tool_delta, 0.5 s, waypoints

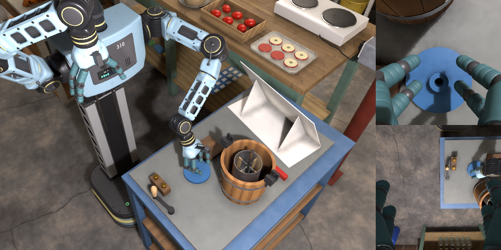R -242 607 649, 0 100 0, 75 0 66, 112, tips 19 -66 131, 19 66 131, -19 66 131, -19 -66 131. L 45 1129 720, 35 91 -23, -56 0 -83, 41, tips 18 29 131, 19 -29 131, -19 -29 131, -19 29 131. Base. Camera 1199, 0 77 64, 100 0 0

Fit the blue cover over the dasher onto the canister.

R500500500500500500500 L492501522500500500499t500500500i500500500m500500500r500500500 B500500500
